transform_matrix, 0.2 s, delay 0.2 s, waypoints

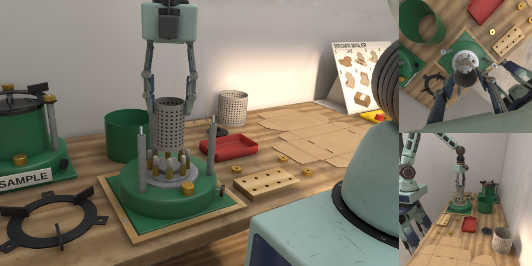R 433 104 208, 0 -1 -100, -49 -87 1, 60. Base. Camera -112 361 398, 79 -48 -39, -50 -87 5
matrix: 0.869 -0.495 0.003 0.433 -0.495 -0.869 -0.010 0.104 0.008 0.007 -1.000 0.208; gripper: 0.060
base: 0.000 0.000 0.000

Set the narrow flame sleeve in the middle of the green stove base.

matrix: 0.873 -0.488 0.000 0.431 -0.488 -0.873 -0.009 0.105 0.005 0.008 -1.000 0.195; gripper: 0.048
